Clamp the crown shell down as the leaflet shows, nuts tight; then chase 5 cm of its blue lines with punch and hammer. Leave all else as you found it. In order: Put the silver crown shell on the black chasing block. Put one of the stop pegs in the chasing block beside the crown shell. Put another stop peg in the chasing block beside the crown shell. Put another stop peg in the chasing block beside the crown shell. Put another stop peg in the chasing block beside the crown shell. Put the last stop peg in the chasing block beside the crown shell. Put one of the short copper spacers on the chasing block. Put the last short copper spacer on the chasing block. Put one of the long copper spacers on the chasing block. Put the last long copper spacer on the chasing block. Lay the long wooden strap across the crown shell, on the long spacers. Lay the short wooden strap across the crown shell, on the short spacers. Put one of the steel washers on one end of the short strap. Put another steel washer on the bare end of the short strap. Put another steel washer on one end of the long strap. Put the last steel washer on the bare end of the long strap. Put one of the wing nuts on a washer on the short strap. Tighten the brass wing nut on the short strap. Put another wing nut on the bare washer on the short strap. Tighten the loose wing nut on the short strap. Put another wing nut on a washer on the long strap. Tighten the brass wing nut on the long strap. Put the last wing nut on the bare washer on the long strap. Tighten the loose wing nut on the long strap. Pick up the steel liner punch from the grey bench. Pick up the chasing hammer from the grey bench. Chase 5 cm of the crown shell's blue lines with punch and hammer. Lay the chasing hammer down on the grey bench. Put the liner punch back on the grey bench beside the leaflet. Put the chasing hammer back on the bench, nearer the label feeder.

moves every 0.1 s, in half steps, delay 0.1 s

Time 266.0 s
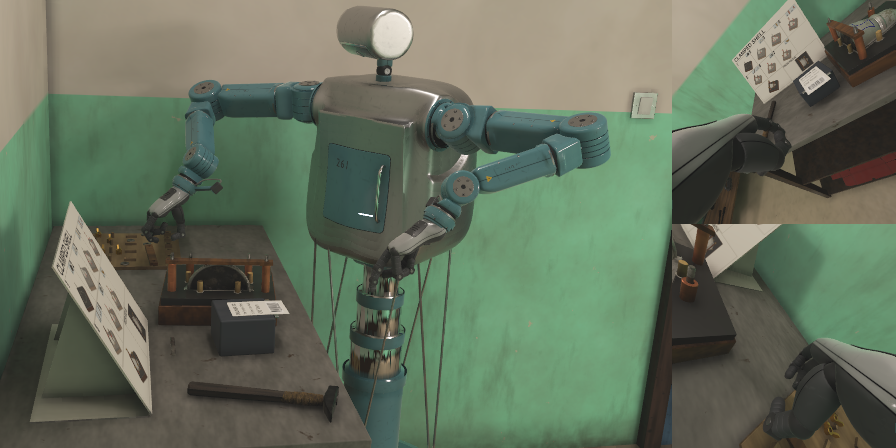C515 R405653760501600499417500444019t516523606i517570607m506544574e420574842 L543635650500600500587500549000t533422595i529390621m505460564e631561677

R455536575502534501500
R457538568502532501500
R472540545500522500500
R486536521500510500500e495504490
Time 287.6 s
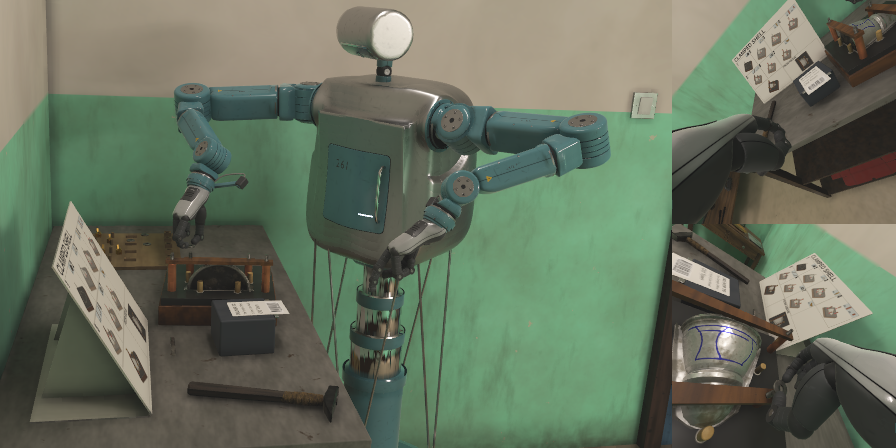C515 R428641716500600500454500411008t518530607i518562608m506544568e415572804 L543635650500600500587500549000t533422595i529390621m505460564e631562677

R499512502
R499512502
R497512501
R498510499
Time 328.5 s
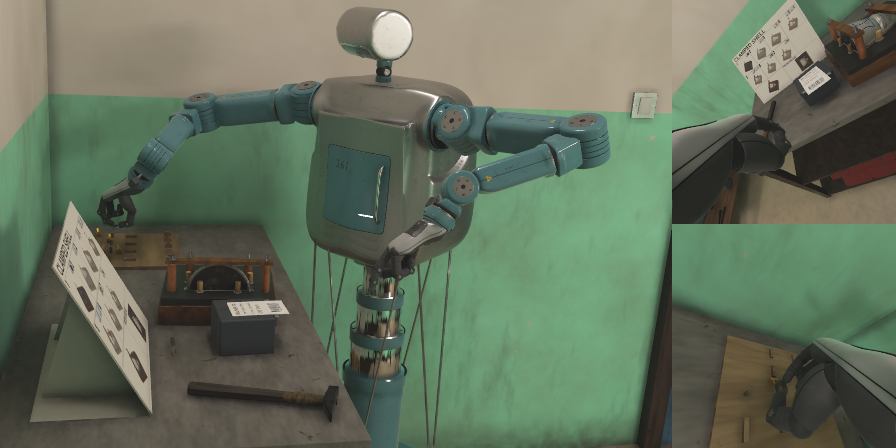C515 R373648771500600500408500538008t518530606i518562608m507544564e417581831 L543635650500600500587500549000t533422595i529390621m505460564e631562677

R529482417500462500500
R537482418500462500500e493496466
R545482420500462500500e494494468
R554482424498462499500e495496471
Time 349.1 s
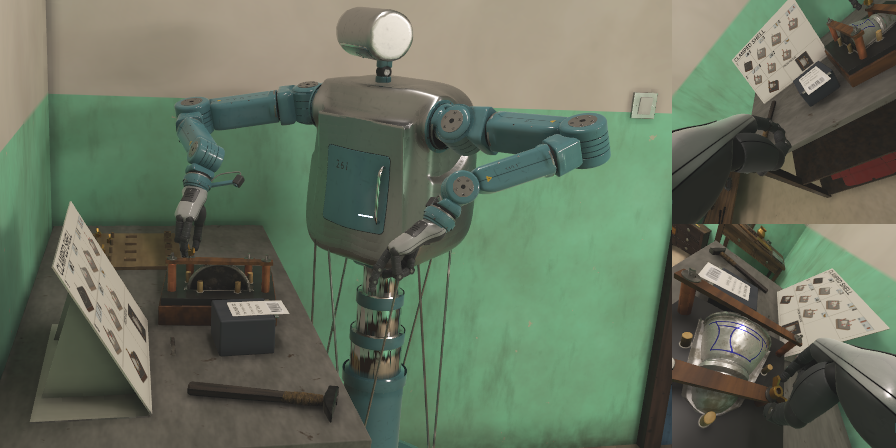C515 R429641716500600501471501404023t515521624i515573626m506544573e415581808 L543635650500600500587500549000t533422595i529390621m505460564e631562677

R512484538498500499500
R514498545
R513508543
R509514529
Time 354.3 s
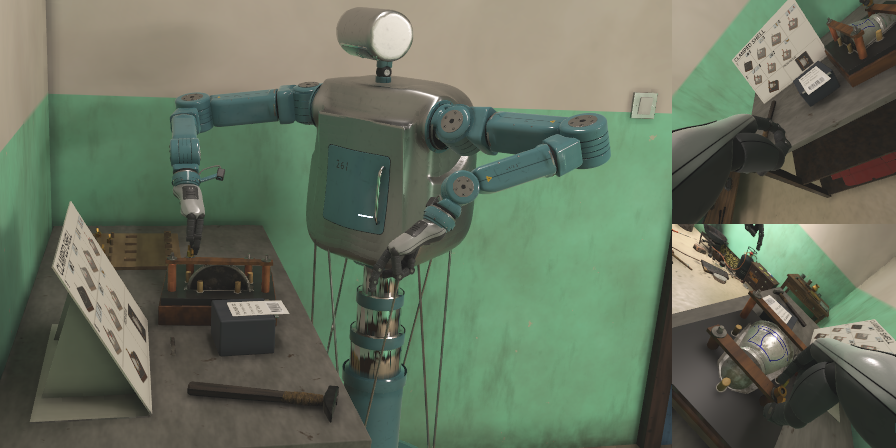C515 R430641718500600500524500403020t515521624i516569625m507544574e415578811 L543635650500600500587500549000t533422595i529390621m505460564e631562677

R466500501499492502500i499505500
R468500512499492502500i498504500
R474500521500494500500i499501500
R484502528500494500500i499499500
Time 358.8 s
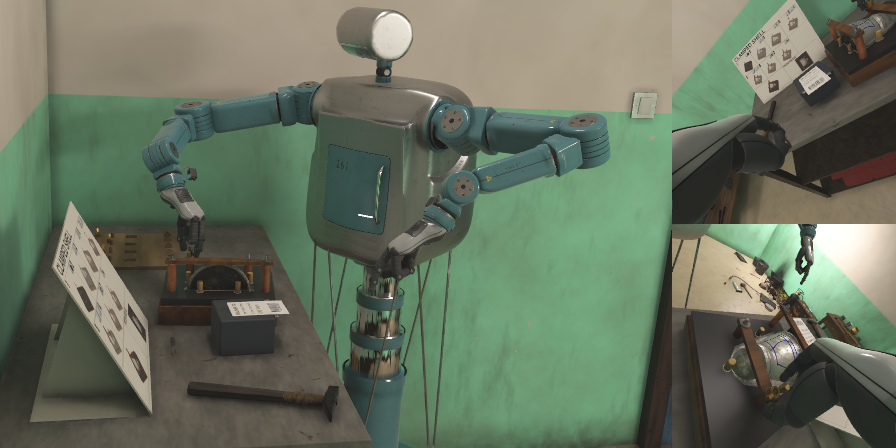C515 R429641715500600500567500426021t515522624i515572626m507544574e416582801 L543635650500600500587500549000t533422595i529390621m505460564e631562677

R503502499501470498500t500504500i500494500
R503500499500470500500t500501500i500497500
R502502501500476500500t500505499i501493499m500500499e504496476
R500500500500500500500t500501500i500498500m500499500
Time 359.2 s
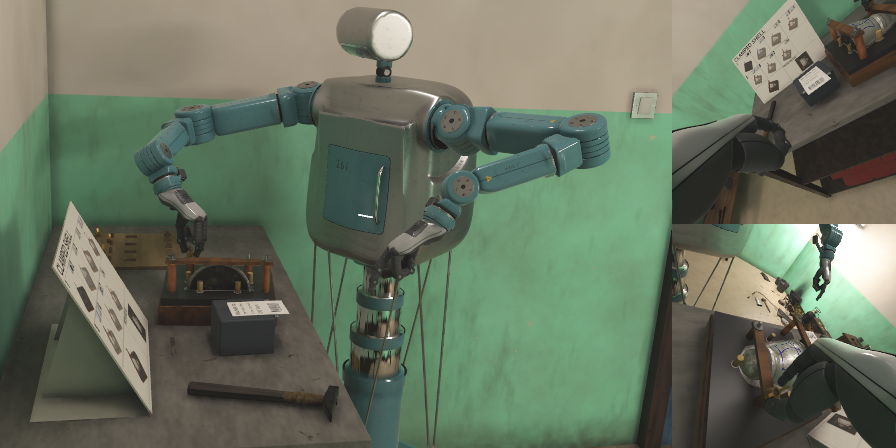C515 R429642715500600500582500442012t515527625i515565626m507544574e418584796 L543635650500600500587500549000t533422595i529390621m505460564e631562677

R500500500500524500500t500501500i500500499m500500501
R499500502500536500500i500502500
R499500502500540500500
R500500500500540500500t500501500
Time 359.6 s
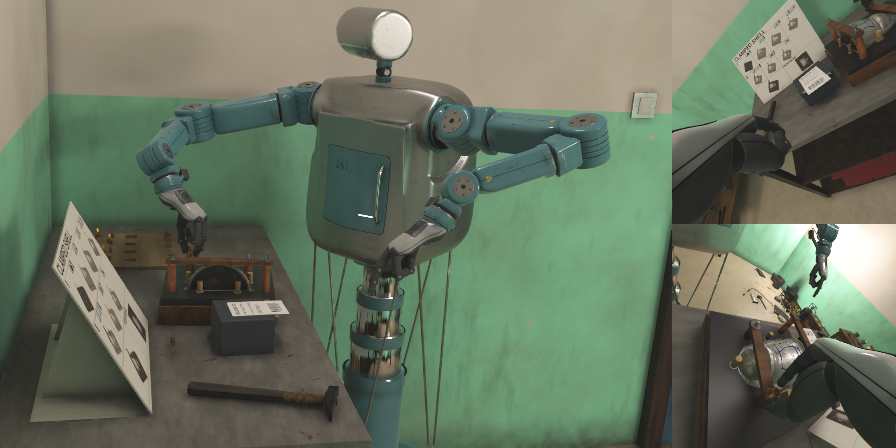C515 R429642715500600500575500434010t515529624i515563625m507544574e417583798 L543635650500600500587500549000t533422595i529390621m505460564e631562677

R500500500500540500500
R500500500500540500500i499500500
R500500500500538500500t503502500
R500500500498534499500t504502500e496484518
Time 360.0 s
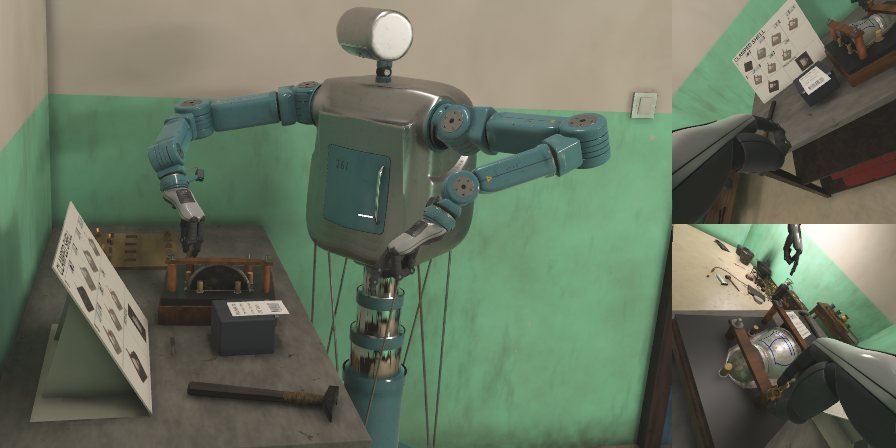C515 R429642715500600500552500415011t512528624i516564625m507544575e416581804 L543635650500600500587500549000t533422595i529390621m505460564e631562677

R500500500498530499500
R500500500500528500500t505503500
R500500500500526500500t506503500
R500500500500526500500t506503500
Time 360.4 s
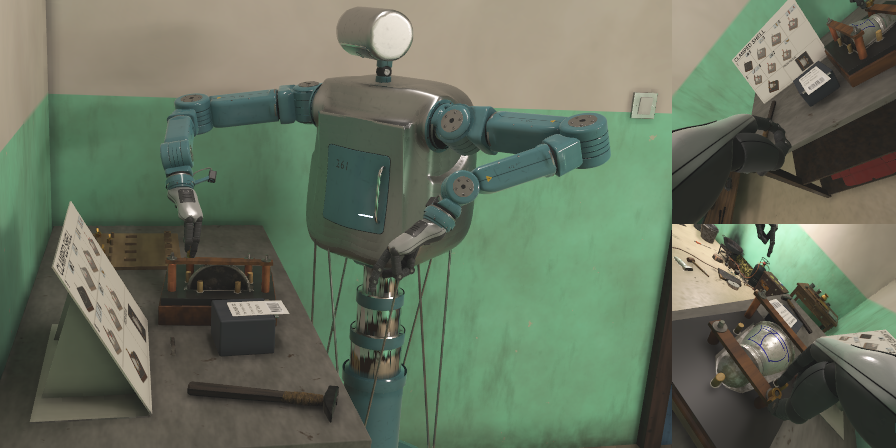C515 R429642715500600500534499406011t512528624i515564625m507544575e415578807 L543635650500600500587500549000t533422595i529390621m505460564e631562677

R501500498500528500500
R503500499500528500500t505503499
R502500501500528500500
R502500501501526498500
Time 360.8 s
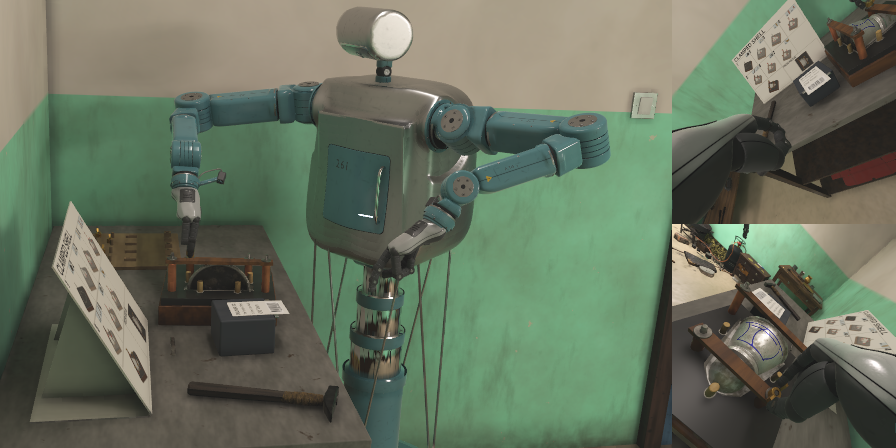C515 R429642715500600500515500401010t514529625i515564625m507544575e415578809 L543635650500600500587500549000t533422595i529390621m505460564e631562677

R503500499501526498500t506503500
R503500499500528500500
R503500499500528500500
R502500501500528500500
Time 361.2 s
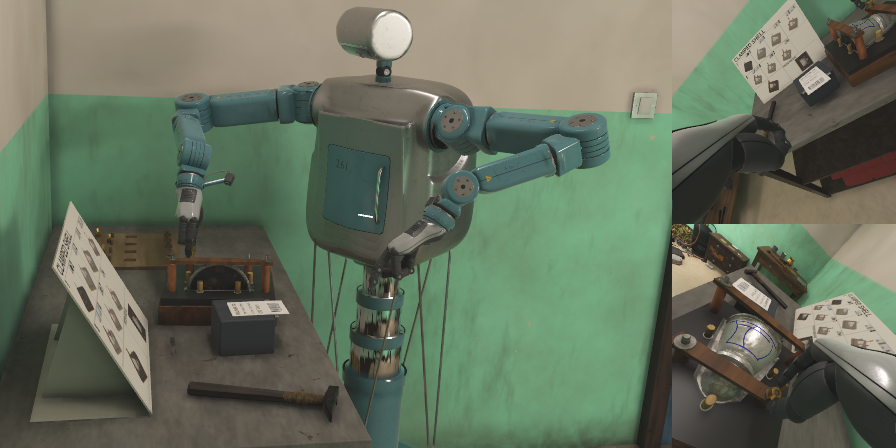C515 R429642715500600500493500400010t514529625i515564625m507544575e415579809 L543635650500600500587500549000t533422595i529390621m505460564e631562677

R503500499500528500500e500502494
R503500499500526500500t507504499
R503500499500526500500i499499500
R503500499500528500500
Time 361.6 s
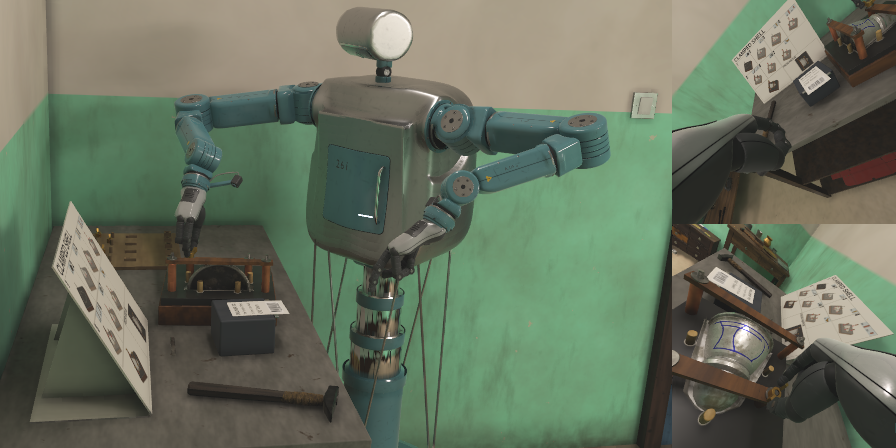C515 R429642716500600500474500403010t514529625i515565625m507544575e415579809 L543635650500600500587500549000t533422595i529390621m505460564e631562677

R503500499500528500500
R503500499500528500500t508504499
R503500499500528500500
R503500499500528500500i500498499
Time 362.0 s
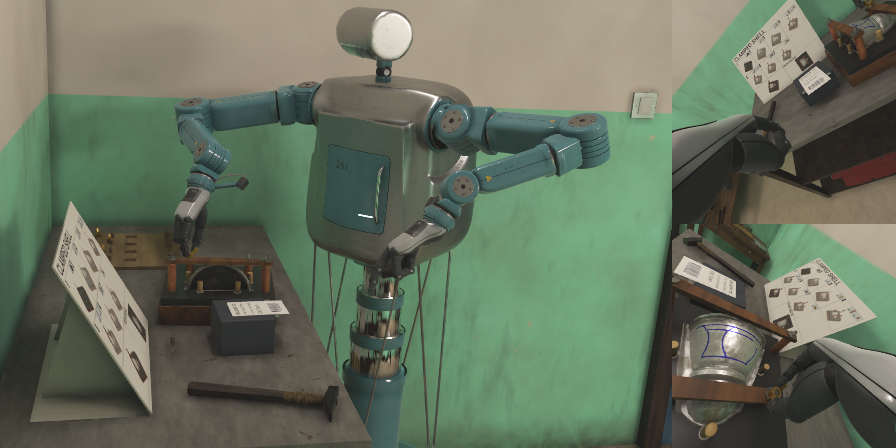C515 R429642716500600499456499410010t514529624i515565626m507544575e416581807 L543635650500600500587500549000t533422595i529390621m505460564e631562677

R503500499501528498500
R503500499501528498500t509505499
R503500499502528501500t510505499
R503500499502528501500
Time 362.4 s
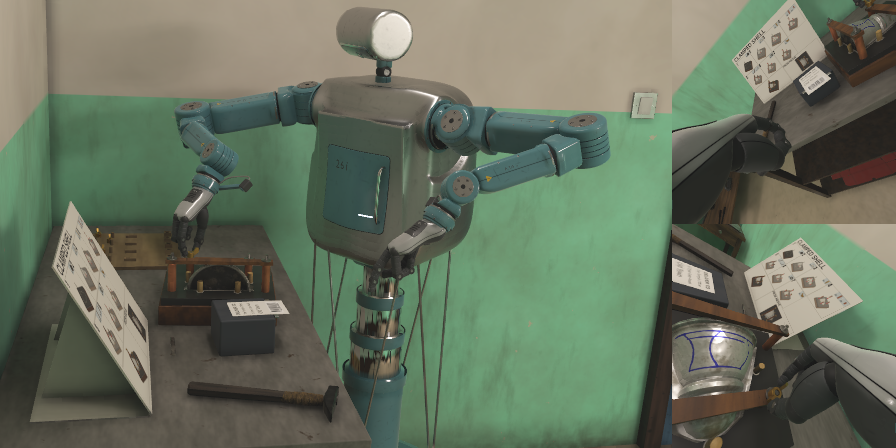C515 R429642716500600499439499420011t513529624i515564625m507544575e416583804 L543635650500600500587500549000t533422595i529390621m505460564e631562677

R503500499500528500500t511505499e504502476
R503500499500528500500
R503500499500526500500i499497500
R503500499500518500500t512506499
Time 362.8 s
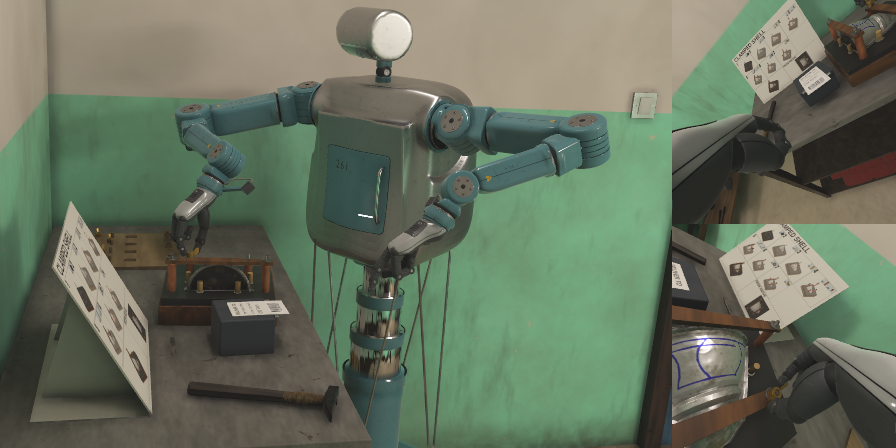C515 R429642716500600499425499433011t513529624i516565625m507544575e417584799 L543635650500600500587500549000t533422595i529390621m505460564e631562677

Rt513506499
R503500499503504499500
Rt514506499
hold
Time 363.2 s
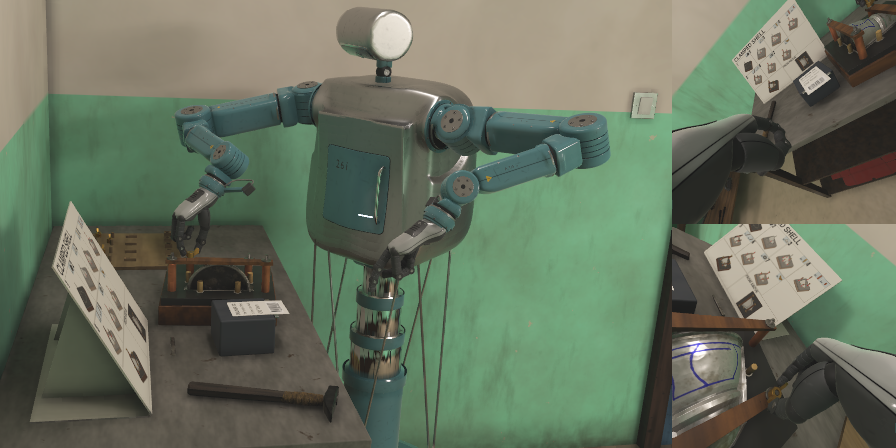C515 R429642716500600499421499439010t513529624i516565626m507544575e418585798 L543635650500600500587500549000t533422595i529390621m505460564e631562677

R503500499500508500500
R503500499500518500500t515506498i498496498
R503500499501526498500
R503500499503530499500t516507498
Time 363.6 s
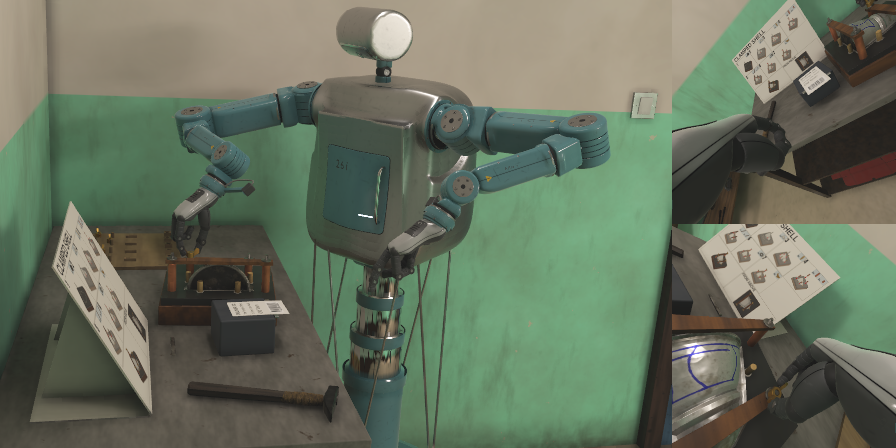C515 R429642716500600499419499441010t513529624i516565626m507544575e418585797 L543635650500600500587500549000t533422595i529390621m505460564e631562677

R503500499502530501500
R503500499500530500500
R503500499500532500500t517507498i499496499
R503500499501532498500e511502470
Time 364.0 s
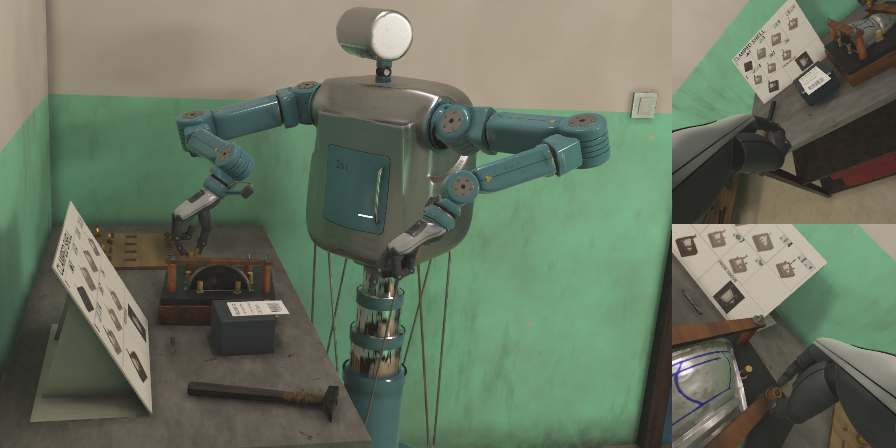C515 R429642716500600499408499460011t513529624i515565625m507544575e420587792 L543635650500600500587500549000t533422595i529390621m505460564e631562677

R503500499503524499500t518508498
R503500499502514501500
Rt519508498
Ri499495499
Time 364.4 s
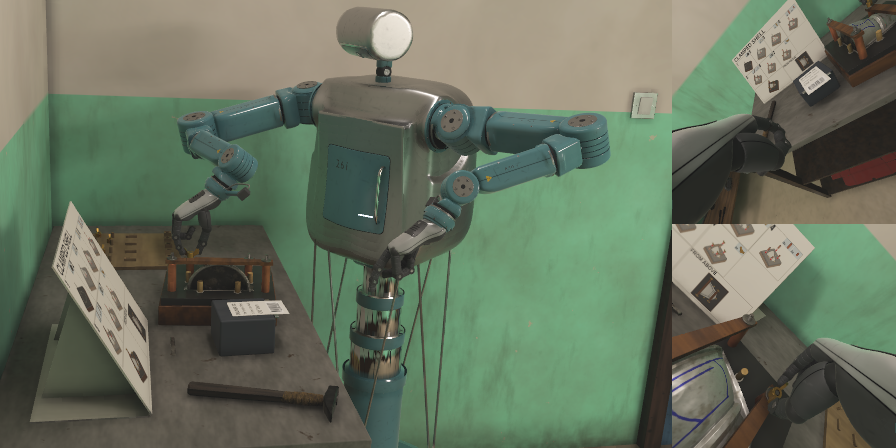C515 R429642716499600499404499474011t513529624i515565625m507544575e421587788 L543635650500600500587500549000t533422595i529390621m505460564e631562677

Rt520508497
R503500499501502498500t520505497i498499499
R503500499501488498500t521503497i498500499
R503500499501472498500i498501499
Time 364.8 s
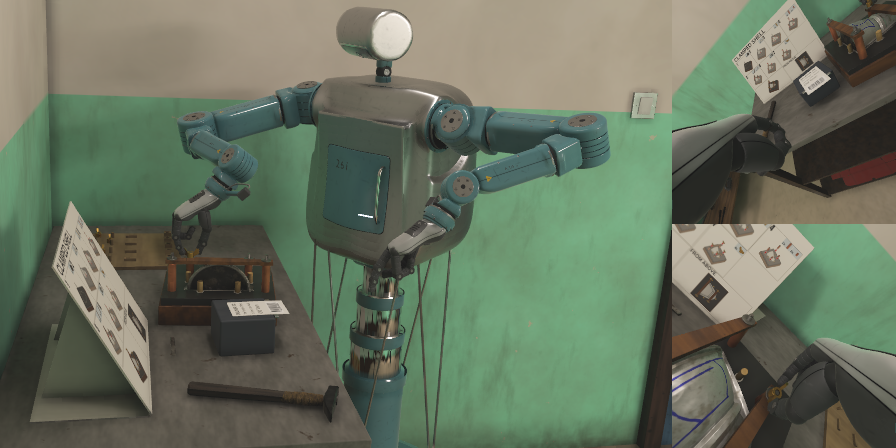C515 R429642716500600499404499472011t513529624i515565625m507544575e421587788 L543635650500600500587500549000t533422595i529390621m505460564e631562677

R503498497500466500500t520502498i498501500
R503496497500464500500i498502500
R504490495500466500500t516501499
R505484493500470500500t514500499i499503500
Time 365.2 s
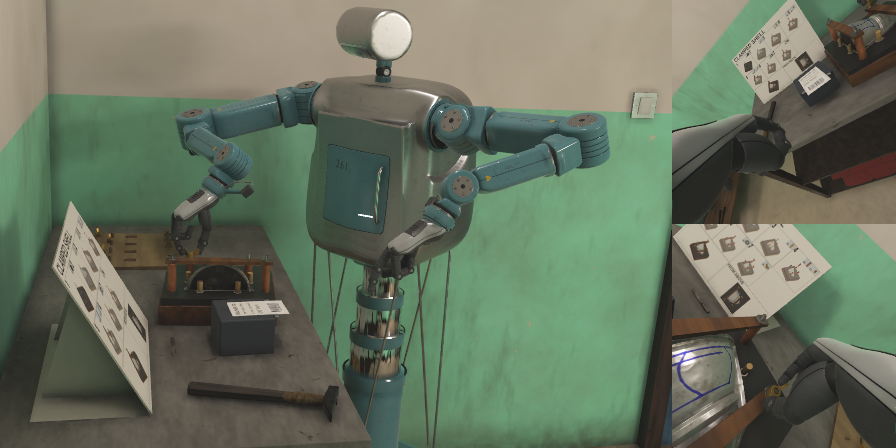C515 R428642716500600499414499448012t521528623i515566625m507544575e419586795 L543635651500600500587500549000t533422595i529390621m505460564e631562677

R505472493501480498500t511501499i499502500
R501468496t504502499
R500480500t488498502i500501501
Rt484498502
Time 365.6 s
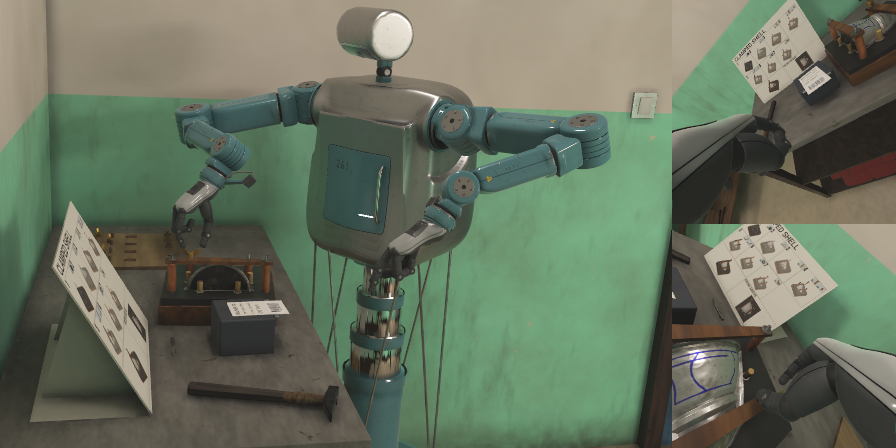C515 R429637715500600499421500439013t532528623i515568625m507544575e417583797 L544635650500600500587500549000t533422595i529390621m505460564e631562677

Rt487498501
Rt493499500
hold
R496496505500502500500e497490503
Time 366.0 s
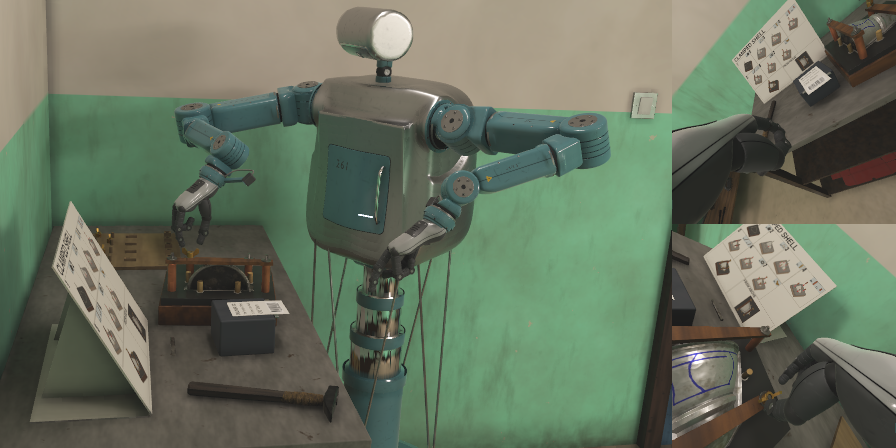C515 R429636715500600500421500439016t516525624i515569626m507544575e417583798 L543635650500600500587500549000t533422595i529390621m505460564e631562677

R487486514500508500500
R470490530500516500500
R451504549500526500500
R438518563500532500500
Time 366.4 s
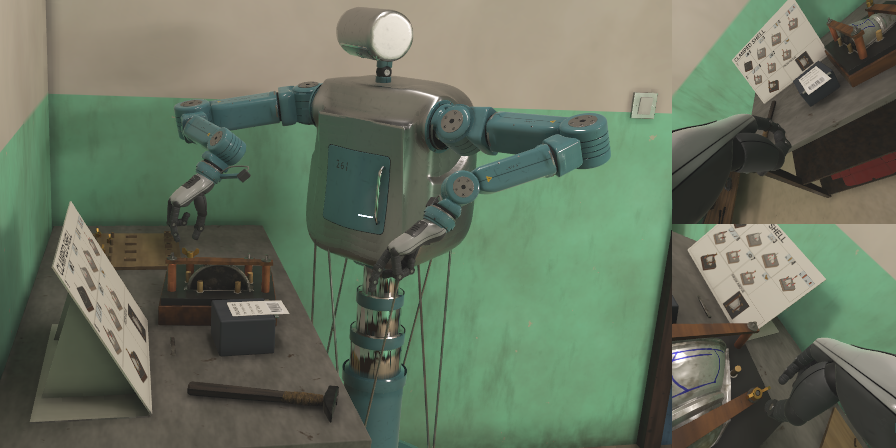C515 R426634718500600500417500444016t515525624i515569626m507544575e416581800 L543635650500600500587500549000t533422595i529390621m505460564e631562677

R432522567500536500500
R431522569500538500500e498500554
R431522569500538500500e500496549
R431522569502538501500e501498545
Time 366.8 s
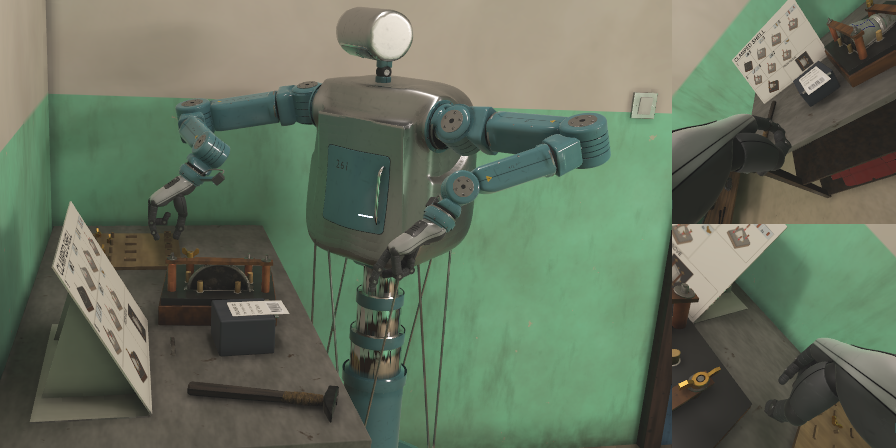C515 R410639734500600499405500470016t515525624i515569626m507544575e416582812 L543635650500600500587500549000t533422595i529390621m505460564e631562677

R431522569502538501500e503500541
R431522569500538500500e503500539
R431522571500538500500e505500535
R431522569502538501500e505500529
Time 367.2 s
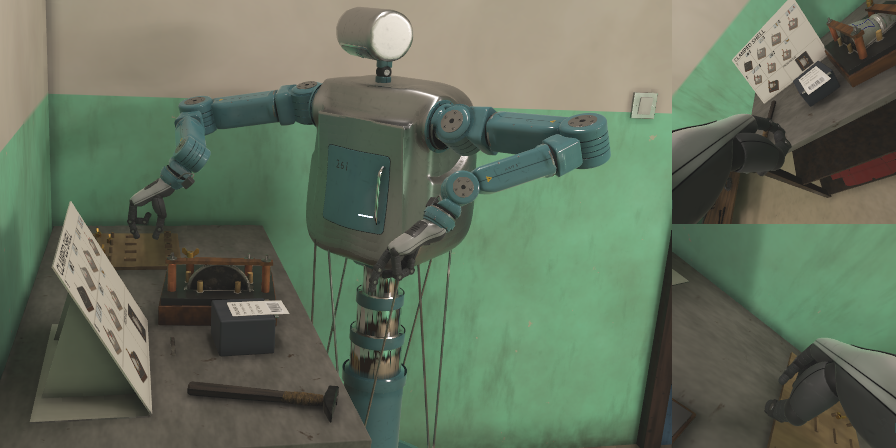C515 R397643747500600499400500494016t515525624i515569626m507544575e416582821 L543635650500600500587500549000t533422595i529390621m505460564e631562677

R431522569501536503500e505500527
R431522569499536502500e504500525
R431522569500538500500
R431520569500538500500
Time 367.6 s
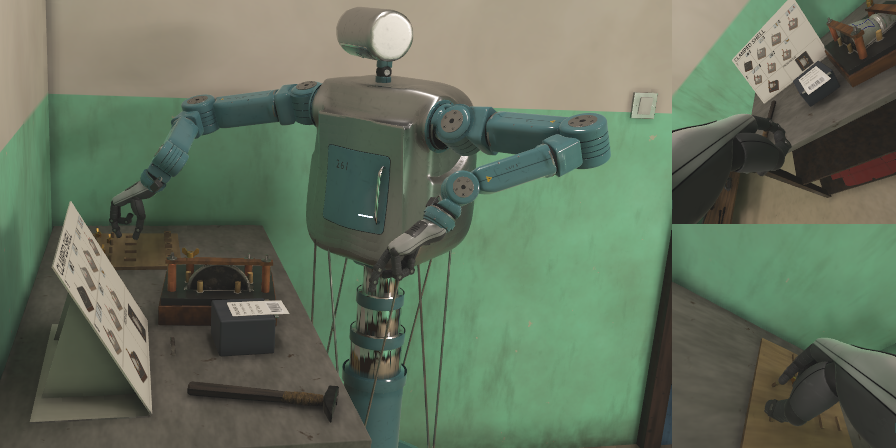C515 R382648762500600500402500521016t515525624i515569626m507544575e417582827 L543635650500600500587500549000t533422595i529390621m505460564e631562677

R431520569500536500500
R432524567502536501500
R435528564501536503500
R451532551499528502500
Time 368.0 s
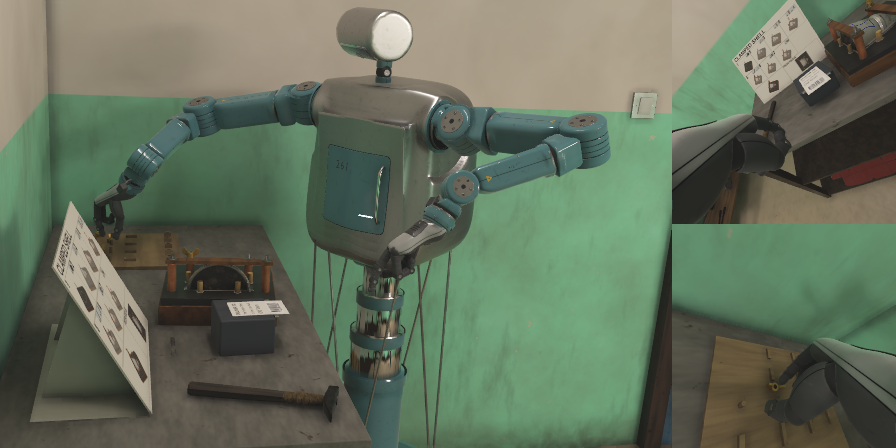C515 R366654778500600500414500550016t515525624i515569626m507544575e418583829 L543635650500600500587500549000t533422595i529390621m505460564e631562677

R471536528499514502500
R490530511502506501500
hold
R500504500
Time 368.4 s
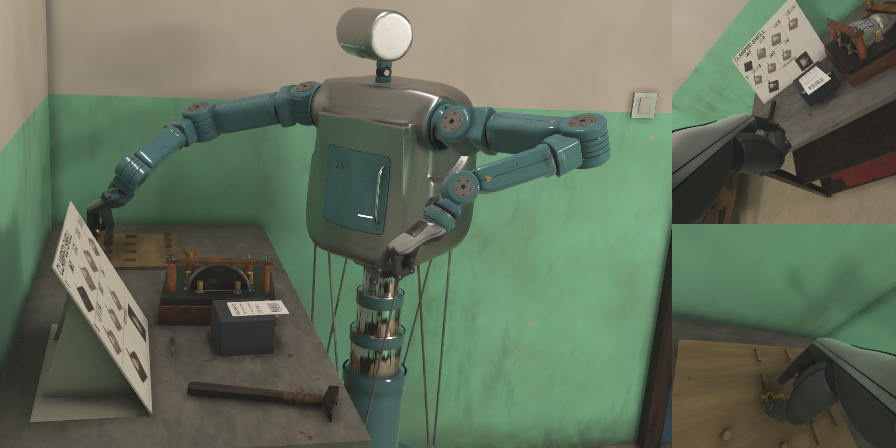C515 R360660784500600500419500559016t515525624i515569626m507544575e418586827 L543635650500600500587500549000t533422595i529390621m505460564e631562677

hold
hold
R502512501t500503500i501495500
R504522501t500505500i501493500
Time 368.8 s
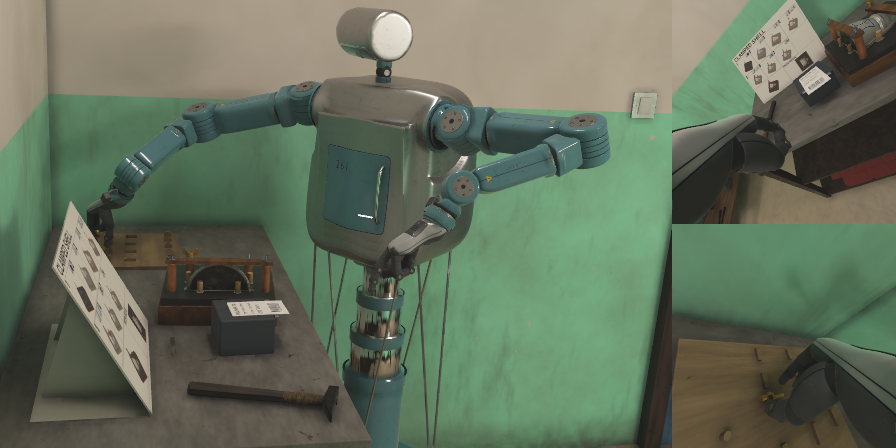C515 R360660784500600500419500559016t515525624i515569626m507544575e418586827 L543635650500600500587500549000t533422595i529390621m505460564e631562677

R502524501t500505500i501493500e500500494
R502520501497498501500t500505500i501493500e499500496
R500512500t499504500i500493500
R502508501500500500500t499504500i500493500
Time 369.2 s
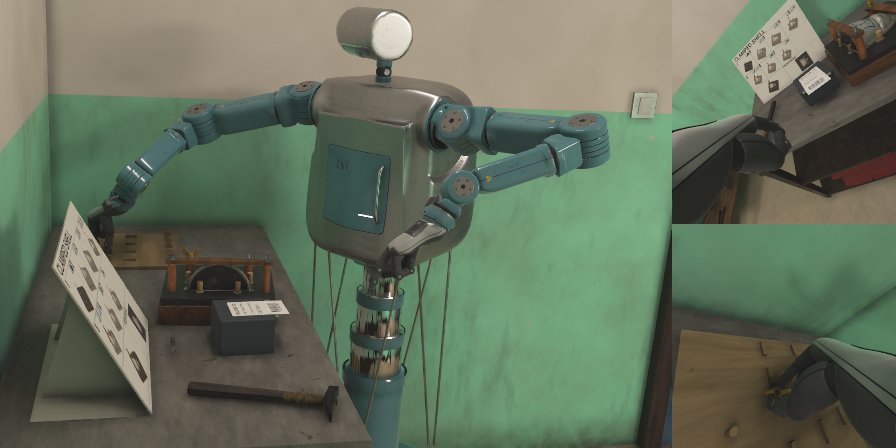C515 R361665784500600500419500559007t516531624i516561626m507544575e418587826 L543635650500600500587500549000t533422595i529390621m505460564e631562677

Rt500502500i500496499
Rt501506498i501493497m500500498
Rt502510497i502489496m500500497
Rt501511496i502488495m500500497
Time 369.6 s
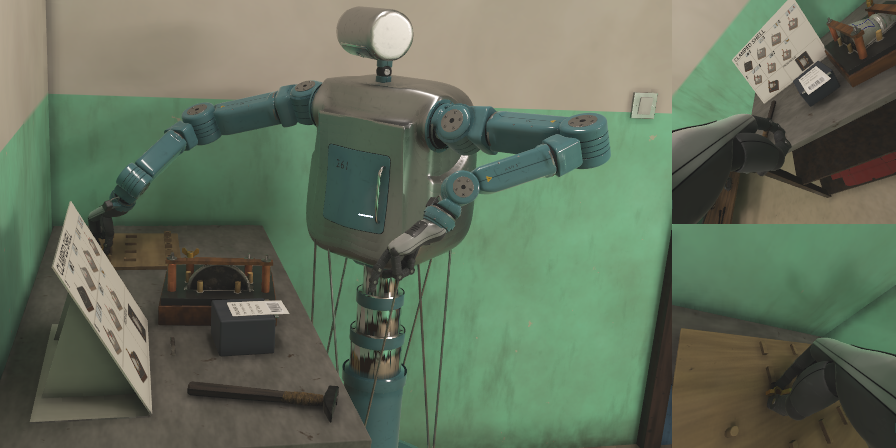C515 R361665784499600500419499559004t515532625i516558626m507544574e418587826 L543635650500600500587500549000t533422595i529390621m505460564e631562677

Ri502489496m500500497
Rm500500497
Rt501510497m500500497
hold
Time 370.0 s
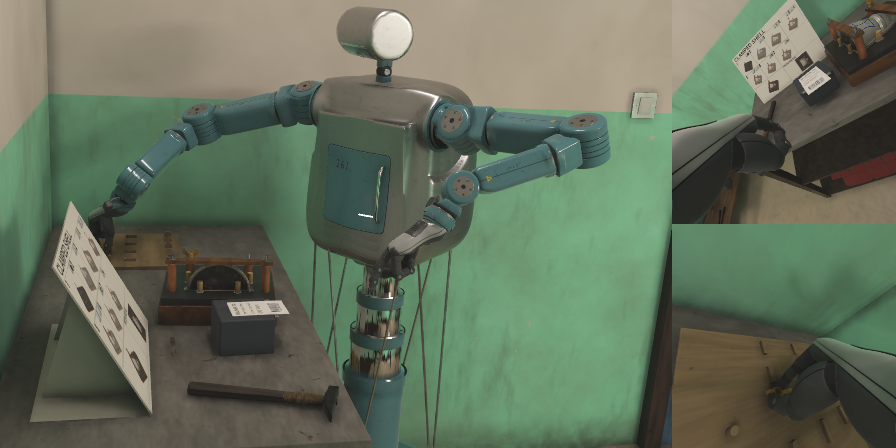C515 R361666784499600500419499559004t515532624i516557626m507544570e418587826 L543635650500600500587500549000t533422595i529390621m505460564e631562677

Rm500500497
R500492500
R500472500m500500497
R506452496500492500500t501509498i501491497m500500497
R514446490500480500500t501505499i501494498
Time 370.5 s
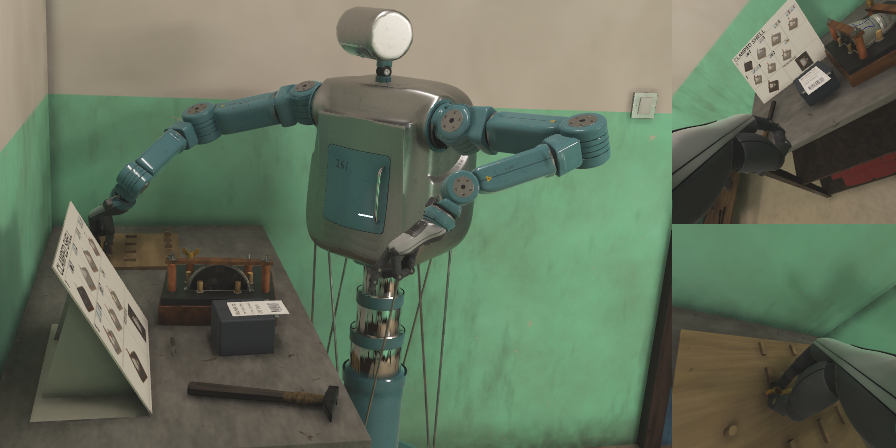C515 R361664784500600500419500559004t515532624i516557626m507544567e418586827 L543635650500600500587500549000t533422595i529390621m505460564e631562677

R522456486500472500500i501495499m500500499
R527474484500466500500m500500501
R528488480501462498500m500500502
R530494481501462498500
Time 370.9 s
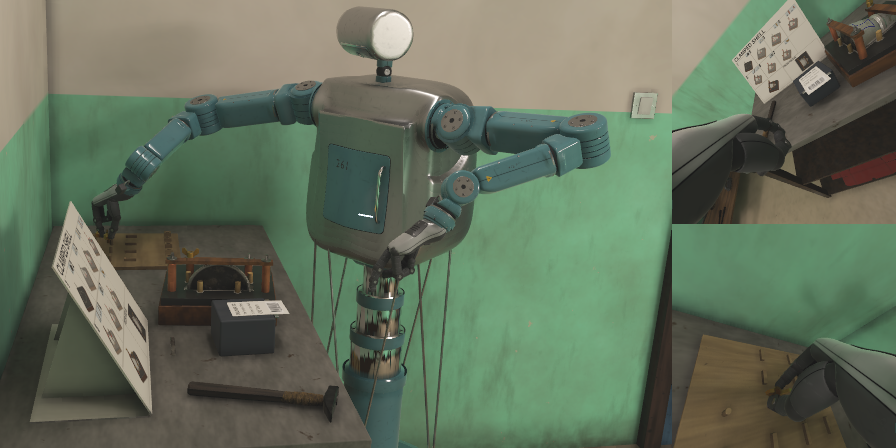C515 R365654781499600500409499542005t515532624i516558626m507544564e419582834 L543635650500600500587500549000t533422595i529390621m505460564e631562677

R530494481500462500500
R530494481498460499500
R527494482498462499500
R527494482500462500500
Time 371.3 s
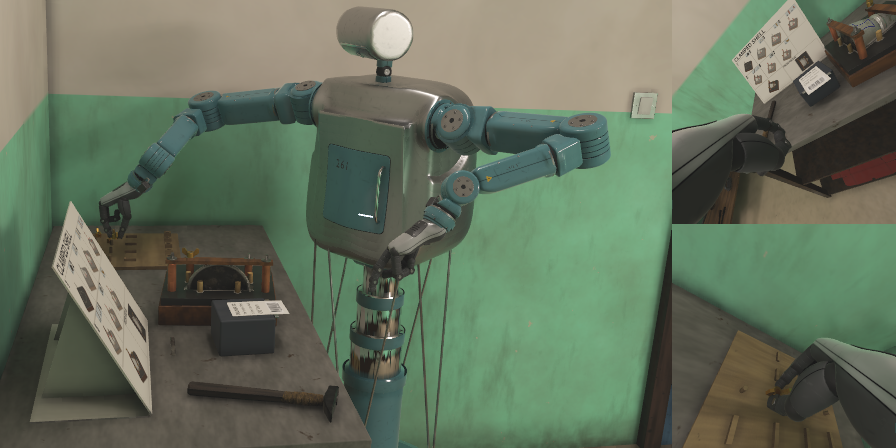C515 R371653777500600500401500515005t515532624i516558626m507544566e420580839 L543635650500600500587500549000t533422595i529390621m505460564e631562677

R530492481500462500500
R530492481500462500500
R528492480500462500500
R527494482501462498500
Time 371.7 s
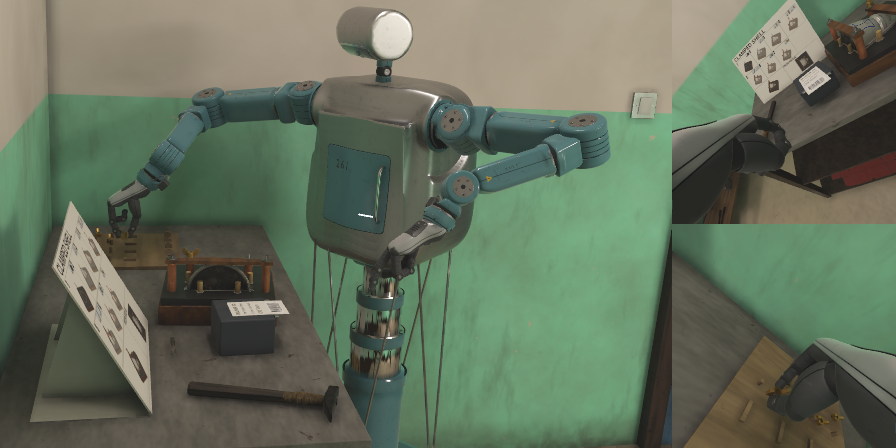C515 R377651774499600500401499490005t515532624i516558626m507544566e422579844 L543635650500600500587500549000t533422595i529390621m505460564e631562677

R529494483499462497500
R529492483498462499500
R528492480500462500500
R528494480500462500500
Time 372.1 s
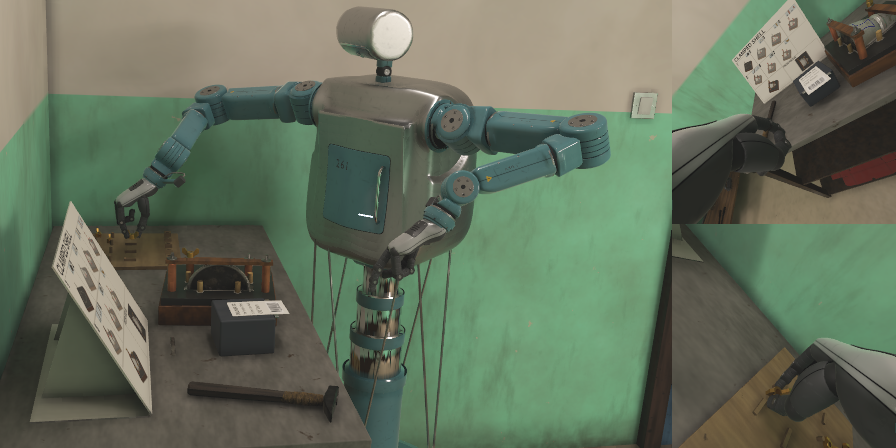C515 R383650770500600500407500462005t515532624i516558626m507544566e423577847 L543635650500600500587500549000t533422595i529390621m505460564e631562677

R528494480500462500500
R530494481500462500500
R530492481499462497500
R527492482499462497500
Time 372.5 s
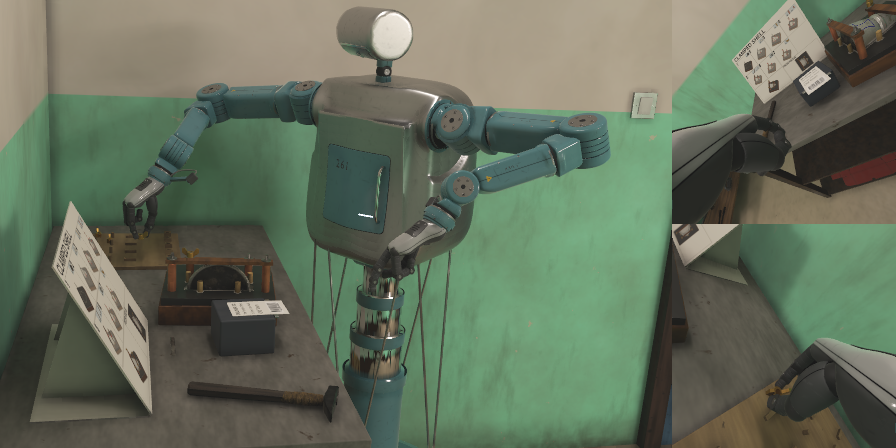C515 R389649766500600500422500438005t515532624i516558626m507544566e424576849 L543635650500600500587500549000t533422595i529390621m505460564e631562677

R527492482500462500500
R530494481500462500500
R530494481500462500500
R528492480500462500500
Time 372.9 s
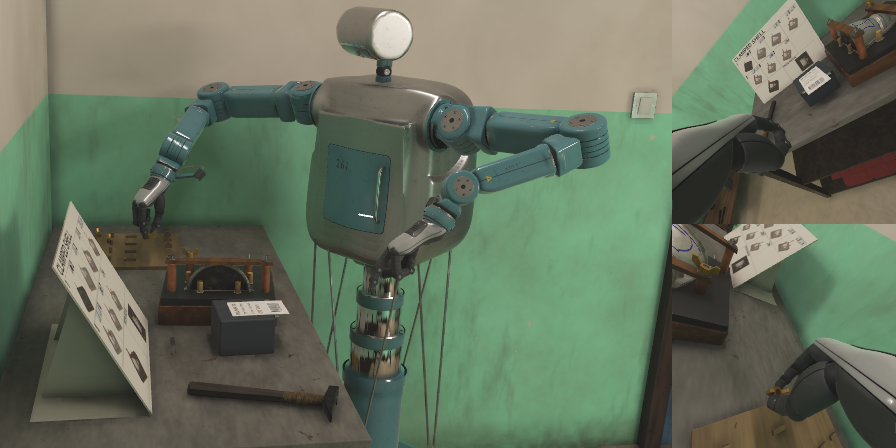C515 R396647761500600500445500417005t515532624i516558626m507544566e424575849 L543635650500600500587500549000t533422595i529390621m505460564e631562677

R528492480500462500500e494494492
R528492480498460499500e493492489
R529494483501460498500
R529494483501462498500
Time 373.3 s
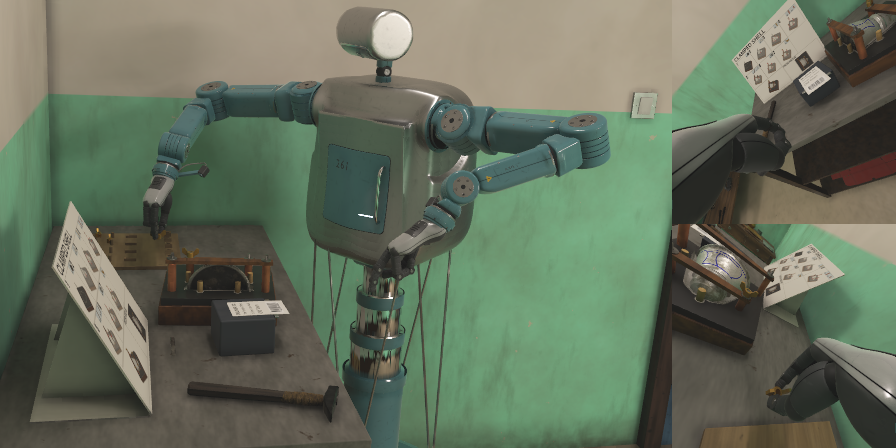C515 R402645757500600499471499404005t515532624i516558626m507544566e423574848 L543635650500600500587500549000t533422595i529390621m505460564e631562677

R530494481500462500500
R528492480500462500500
R528492480500462500500
R530492481500462500500
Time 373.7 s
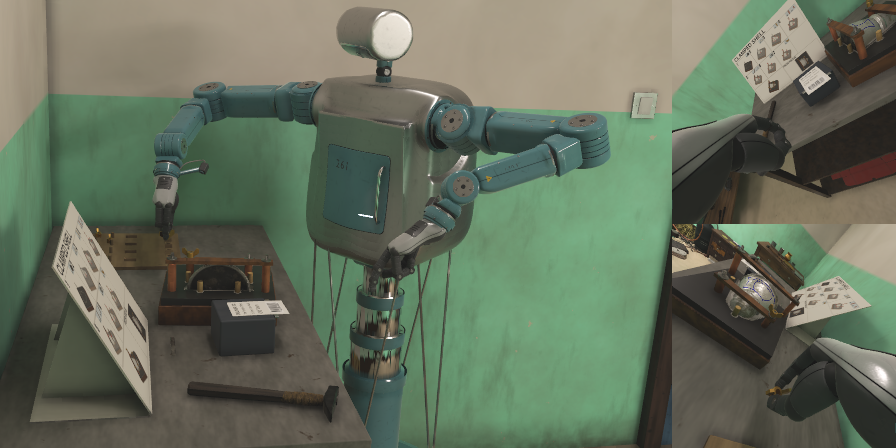C515 R408644754500600500495500400005t515532624i516558626m507544566e422575844 L543635650500600500587500549000t533422595i529390621m505460564e631562677

R530494481500460500500
R528494480500460500500
R528494480500462500500
R527492482500462500500
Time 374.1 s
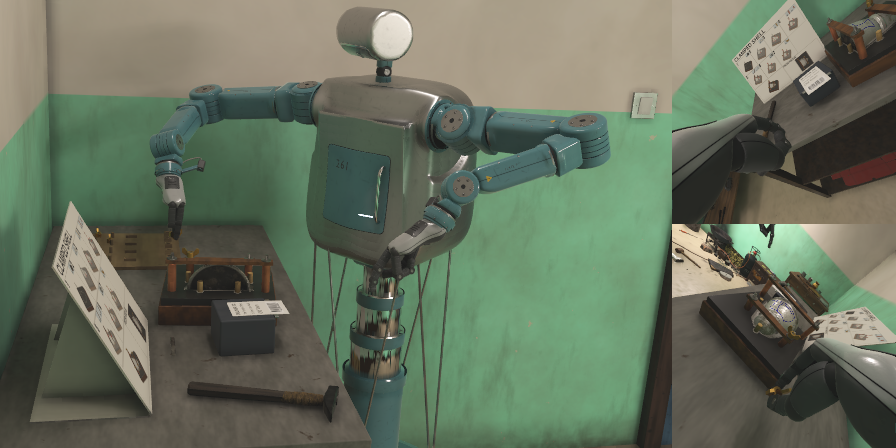C515 R415642749500600500527500404005t515532624i516558626m507544566e420576839 L543635650500600500587500549000t533422595i529390621m505460564e631562677

R529492483500462500500
R530494481501462498500
R530494481501462498500
R528492480500462500500e490500461
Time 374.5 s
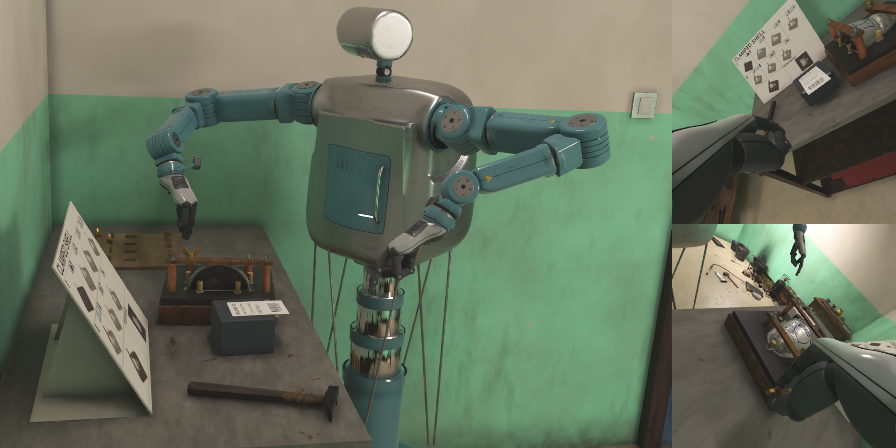C515 R421641745501600500553500415005t515532624i516558626m507544566e418578832 L543635650500600500587500549000t533422595i529390621m505460564e631562677

R530492481500462500500
R528492480500462500500
R528494480500462500500
R528494480500462500500
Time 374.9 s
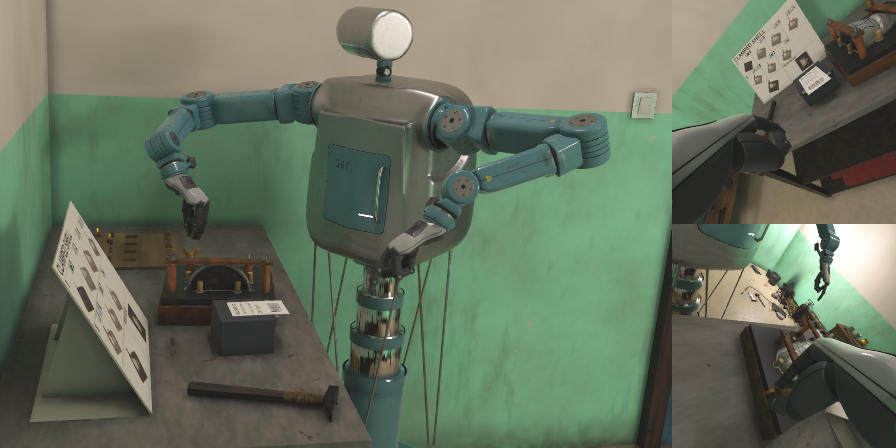C515 R428639741501600500575499434005t515532624i516558626m507544566e416579824 L543635650500600500587500549000t533422595i529390621m505460564e631562677

R529494483502462501500
R530492481502462501500
R528492480500462500500
R530492481500462500500e500498451
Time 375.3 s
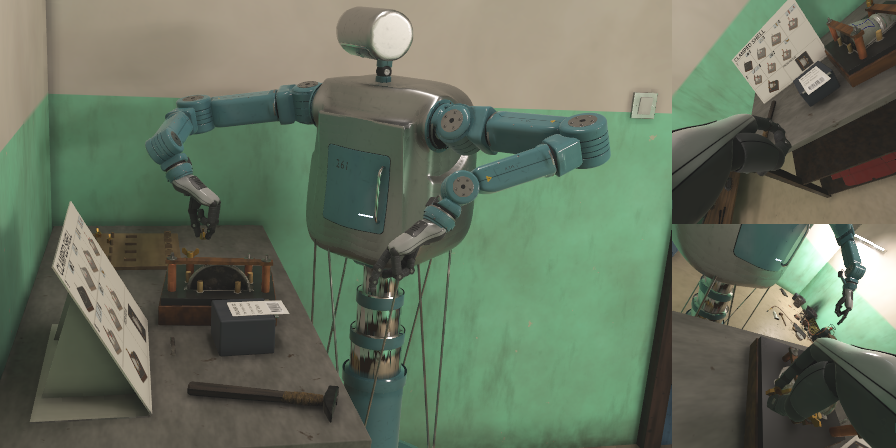C515 R433638738500600501589500454005t515532624i516558626m507544566e415580814 L543635650500600500587500549000t533422595i529390621m505460564e631562677

R530494481500462500500e502496452
R530494481500462500500e505498449
R528492480500462500500e508498448
R528492480500462500500
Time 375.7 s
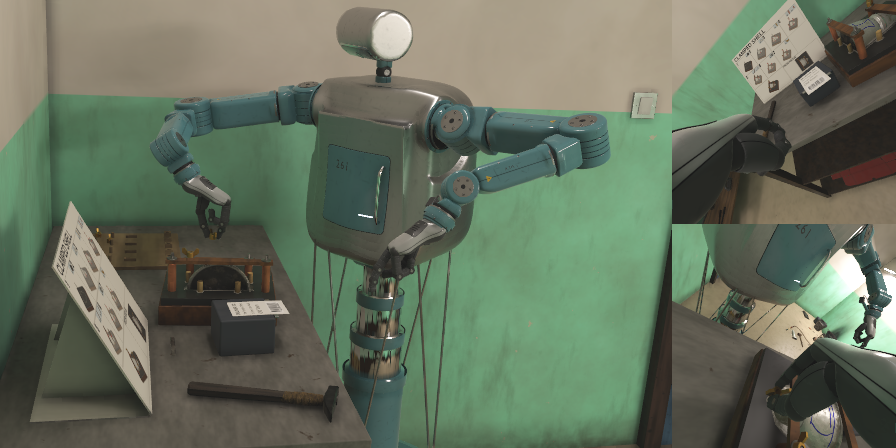C515 R440636733500600500599500484005t515532624i516558626m507544566e416580803 L543635650500600500587500549000t533422595i529390621m505460564e631562677

R530494481500462500500
R530494481500462500500
R527492482500462500500
R528492480500462500500
